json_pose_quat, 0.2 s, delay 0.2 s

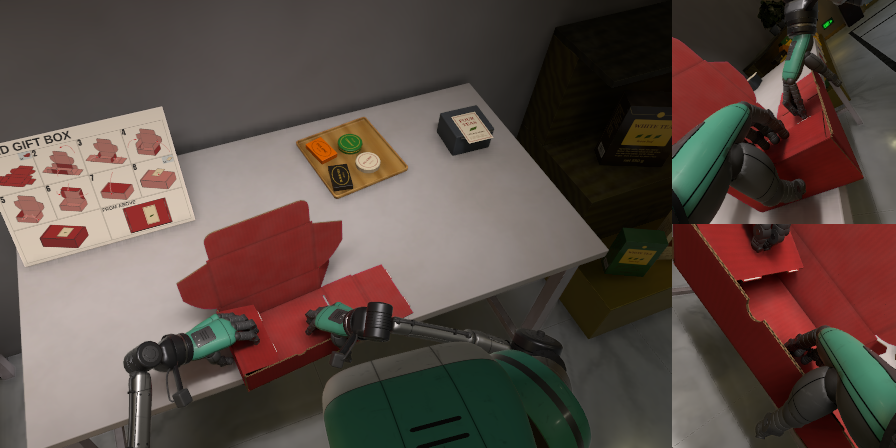R 452 -123 14, 0 2 -100, 96 26 0, 94, tips 15 -7 125, 21 102 125, 3 102 122, -12 98 122, -28 98 106. L 526 51 67, -1 -40 -92, 3 91 -40, 55, tips 15 -12 125, 21 -81 126, 4 -83 125, -12 -81 122, -27 -83 109. Base. Camera -18 216 1174, 50 -37 -78, -59 -81 1
{"right": {"position": [0.452, -0.123, 0.014], "rotation": [0.005, -0.607, -0.794, -0.005], "gripper": 0.094, "thumb": [0.015, -0.007, 0.125], "index": [0.021, 0.102, 0.125], "middle": [0.003, 0.102, 0.122], "ring": [-0.012, 0.098, 0.122], "little": [-0.028, 0.098, 0.106]}, "left": {"position": [0.526, 0.051, 0.067], "rotation": [0.003, -0.014, -0.978, 0.206], "gripper": 0.055, "thumb": [0.015, -0.012, 0.125], "index": [0.021, -0.081, 0.126], "middle": [0.004, -0.083, 0.125], "ring": [-0.012, -0.081, 0.122], "little": [-0.027, -0.083, 0.109]}, "base": [0.000, 0.000, 0.000]}

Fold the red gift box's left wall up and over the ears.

{"right": {"position": [0.449, -0.124, -0.002], "rotation": [0.032, -0.603, -0.797, 0.017], "gripper": 0.093, "thumb": [0.015, -0.005, 0.124], "index": [0.021, 0.103, 0.125], "middle": [0.004, 0.100, 0.125], "ring": [-0.013, 0.097, 0.122]}, "left": {"position": [0.529, 0.051, 0.044], "rotation": [0.008, -0.035, -0.991, 0.127], "gripper": 0.048, "thumb": [0.015, -0.019, 0.125], "middle": [0.004, -0.082, 0.125], "ring": [-0.012, -0.079, 0.122], "little": [-0.027, -0.074, 0.109]}}
